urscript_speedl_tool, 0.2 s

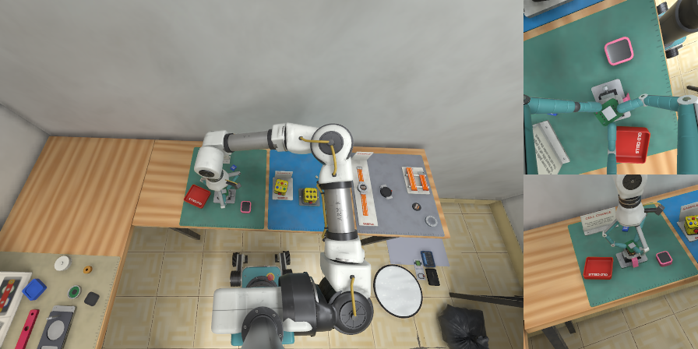R -160 880 295, 0 100 0, -78 0 -63, 31, tips 0 -23 166, 16 9 165, -20 14 167. Camera 914, 0 92 40, 100 0 0

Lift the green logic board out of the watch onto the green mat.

speedl(in_tool([0.000, 0.001, -0.008, 0.00, 0.00, 0.00]), a=5)
rq_move(233)
set_thumb([0.000, 0.000, 0.000])
set_index([0.000, 0.000, 0.000])
set_middle([0.000, 0.000, 0.000])
